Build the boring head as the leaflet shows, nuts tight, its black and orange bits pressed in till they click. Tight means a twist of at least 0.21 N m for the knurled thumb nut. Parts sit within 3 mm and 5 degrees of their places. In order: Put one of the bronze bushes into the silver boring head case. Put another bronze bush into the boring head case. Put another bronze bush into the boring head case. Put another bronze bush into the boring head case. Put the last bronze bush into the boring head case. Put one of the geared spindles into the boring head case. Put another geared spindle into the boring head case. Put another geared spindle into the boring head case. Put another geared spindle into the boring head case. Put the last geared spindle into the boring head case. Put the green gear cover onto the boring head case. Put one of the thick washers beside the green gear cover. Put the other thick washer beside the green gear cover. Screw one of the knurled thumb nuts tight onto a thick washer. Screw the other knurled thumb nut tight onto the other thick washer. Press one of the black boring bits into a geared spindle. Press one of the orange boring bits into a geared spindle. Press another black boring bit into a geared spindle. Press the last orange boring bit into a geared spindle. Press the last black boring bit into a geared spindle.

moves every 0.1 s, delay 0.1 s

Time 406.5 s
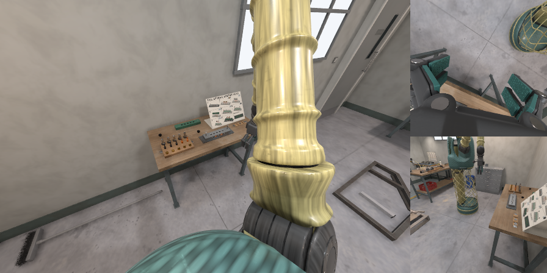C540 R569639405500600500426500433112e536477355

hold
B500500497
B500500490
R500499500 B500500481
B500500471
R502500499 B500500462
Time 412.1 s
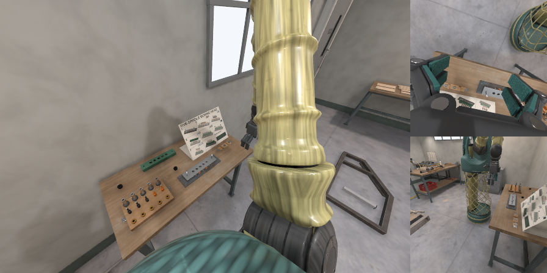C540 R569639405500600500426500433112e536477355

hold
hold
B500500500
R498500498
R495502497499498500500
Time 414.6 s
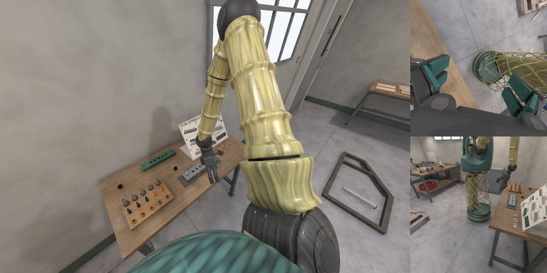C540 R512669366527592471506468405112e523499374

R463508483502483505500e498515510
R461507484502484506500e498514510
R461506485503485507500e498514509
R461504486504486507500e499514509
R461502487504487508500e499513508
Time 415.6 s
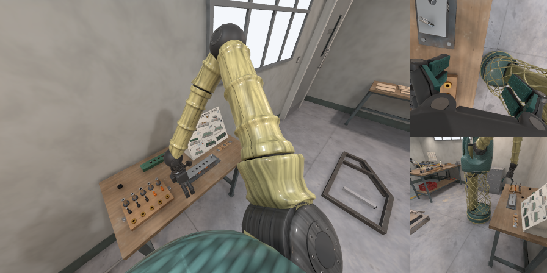C540 R471673351514599495558488419112e519513383

R474496490502494508500e501508504
R478497491502495506500e501507505
R482497494502497505500e500506503
R486497496501498505500e501504502
R490497496500498504500e502502501
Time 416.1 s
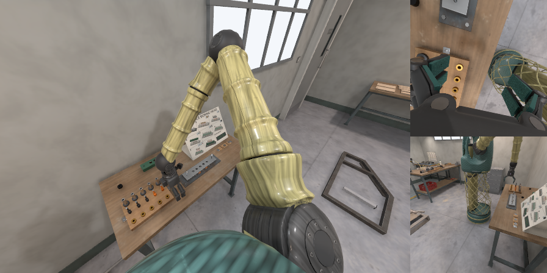C540 R459671346502600500566498425112e518517384

Re501502501
R499500499
hold
hold
hold
R497492501501500500460
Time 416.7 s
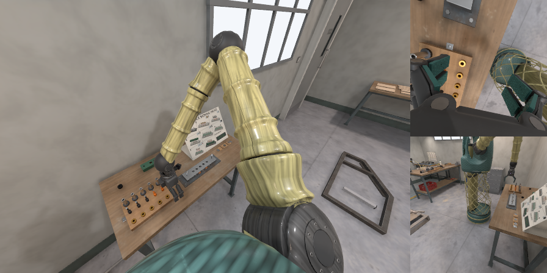C540 R457671345500600500567500426112e518518385

R493487504501500500460
R484496509500500500460e497500499
R476510514500500500460e486513503
R477527514500500500468e476523506
R483539510e472530508
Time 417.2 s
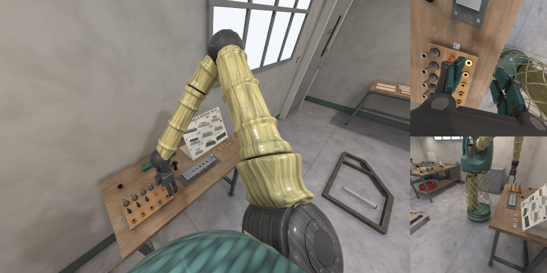C540 R450670349500600500567500426056e516518385

R491544505e473533508
R496542502e477532507
R499533500e485527506
R500524500
R500514500
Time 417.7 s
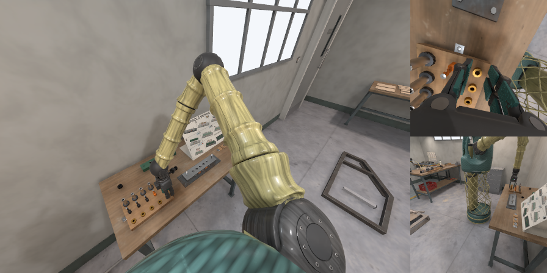C540 R445691352500600500567500426036e503534388

R500507499
R500502499
R500501500
hold
hold
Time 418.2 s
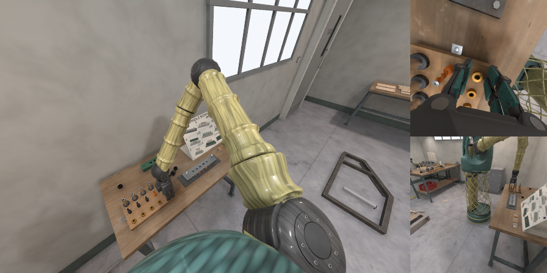C540 R445695352500600500567500426036e501537389

hold
R500502499
R500504499
R500503499
hold
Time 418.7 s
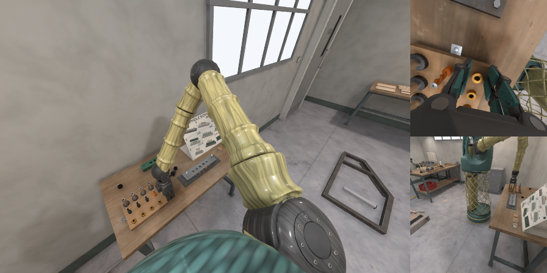C540 R445696352500600500567500426036e501538389

hold
R500500499500500500464
hold
hold
hold
R500498500
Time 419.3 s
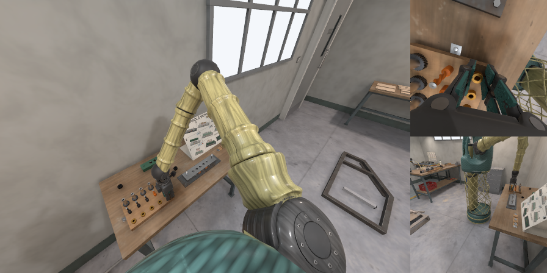C540 R445696352500600500567500426022e501538389

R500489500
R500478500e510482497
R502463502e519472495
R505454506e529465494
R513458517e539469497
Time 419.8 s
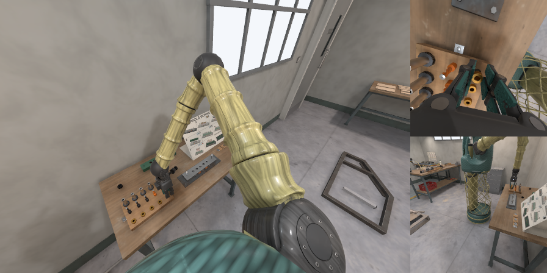C540 R446687352499600500567501426022e505531388

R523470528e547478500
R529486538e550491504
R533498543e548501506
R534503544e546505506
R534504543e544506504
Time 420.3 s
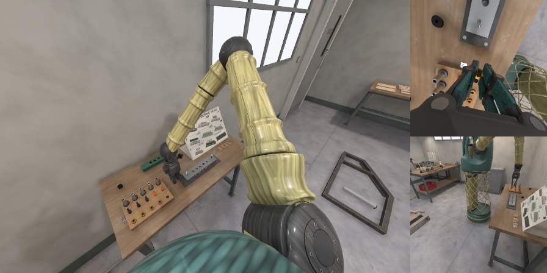C540 R458674368499600500567500426000e530522388

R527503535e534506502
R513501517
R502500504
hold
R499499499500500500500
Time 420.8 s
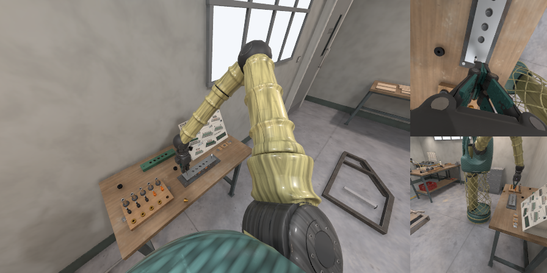C540 R469675382499600500567500426000e544524390

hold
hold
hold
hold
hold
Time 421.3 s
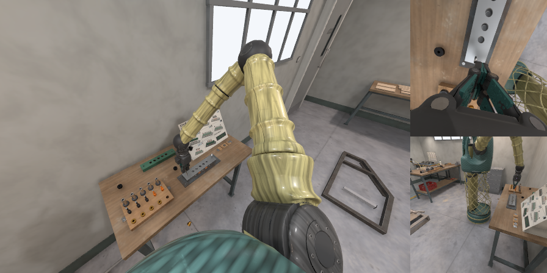C540 R469675383499600500567500426000e544524390

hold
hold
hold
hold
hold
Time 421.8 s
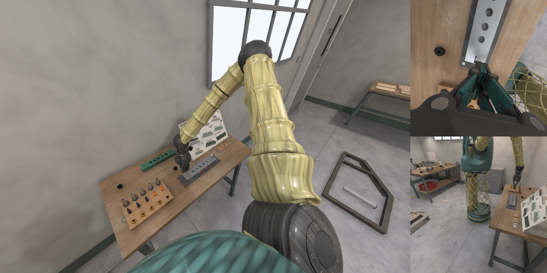C540 R469675383499600500567500426000e544524390

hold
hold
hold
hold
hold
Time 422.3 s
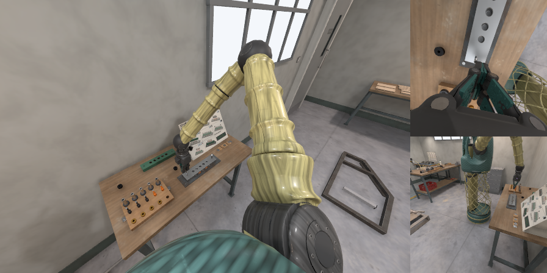C540 R469675383499600500567500426000e544524390

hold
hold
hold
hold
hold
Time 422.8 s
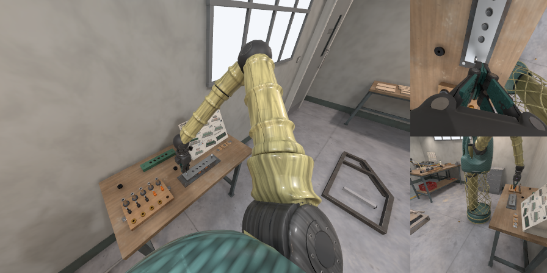C540 R469675383499600500567500426000e544524390

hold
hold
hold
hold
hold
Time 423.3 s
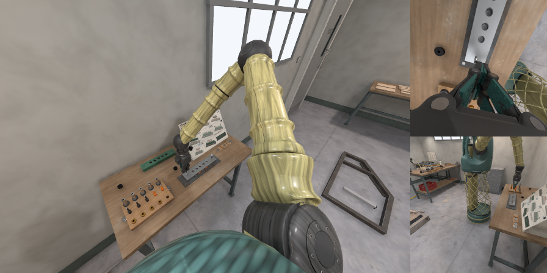C540 R469675383499600500567500426000e544524390

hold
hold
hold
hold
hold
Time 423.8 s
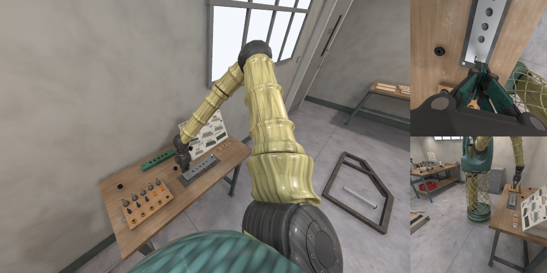C540 R469675383499600500567500426000e544524390

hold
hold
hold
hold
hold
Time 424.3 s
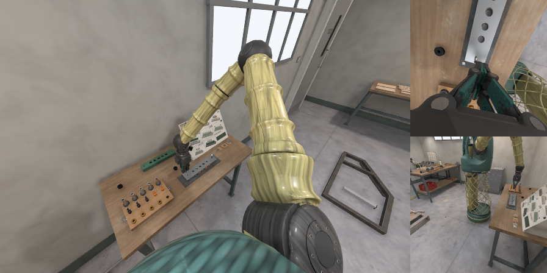C540 R469675383499600500567500426000e544524390

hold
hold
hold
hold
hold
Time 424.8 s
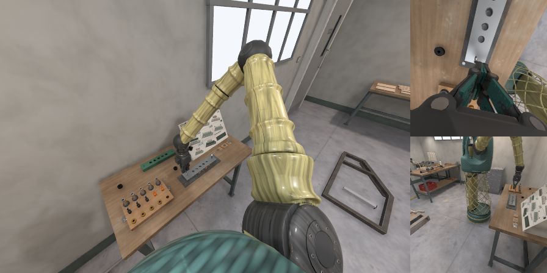C540 R469675383499600500567500426000e544524390

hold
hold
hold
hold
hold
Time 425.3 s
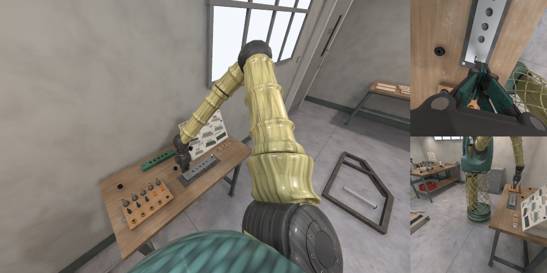C540 R469675383499600500567500426000e544524390

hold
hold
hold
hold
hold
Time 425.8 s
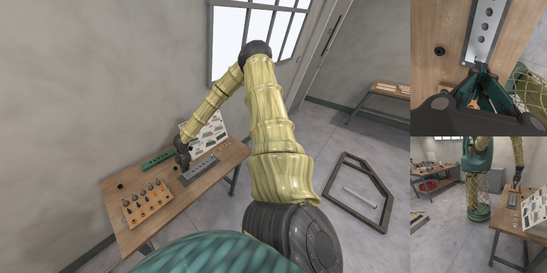C540 R469675383499600500567500426000e544524390

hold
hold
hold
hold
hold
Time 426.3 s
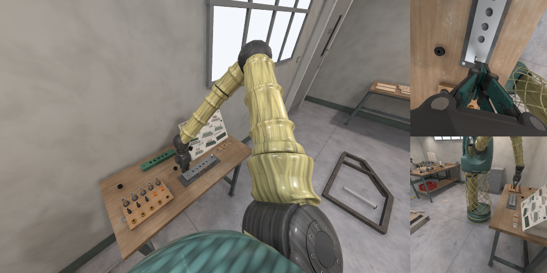C540 R469675383499600500567500426000e544524390

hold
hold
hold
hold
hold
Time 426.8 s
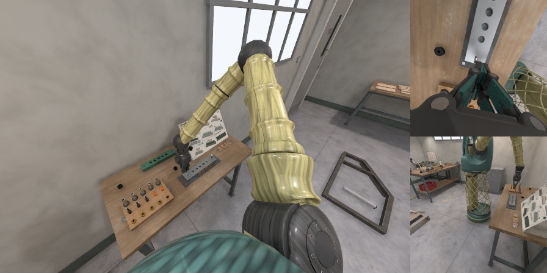C540 R469675383499600500567500426000e544524390

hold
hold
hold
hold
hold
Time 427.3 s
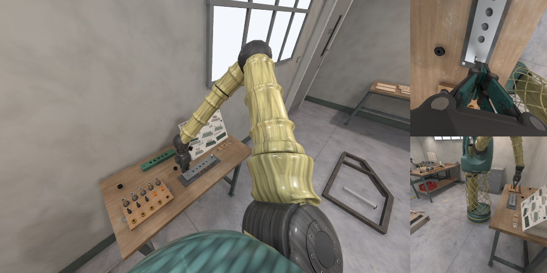C540 R469675383499600500567500426000e544524390

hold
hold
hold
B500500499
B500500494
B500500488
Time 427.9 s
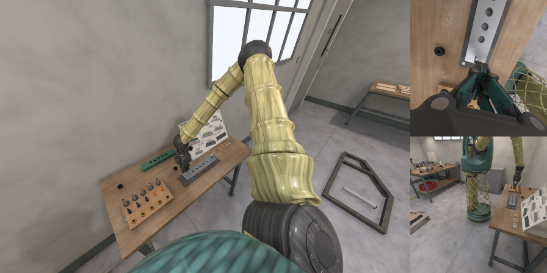C540 R469675383499600500567500426000e544524390

B500500482
B500500475
R501500500 B500500469
B500500464
B500500458
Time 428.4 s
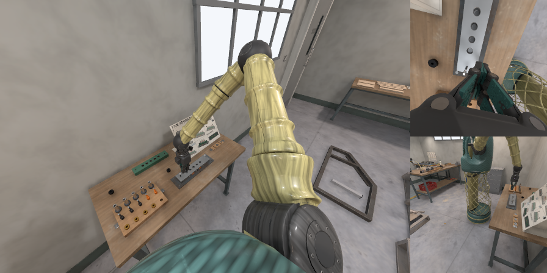C540 R469675383500600500567500426000e545524390

B500500452
R501499499 B500500447
B500500443
B500500438
B500500434
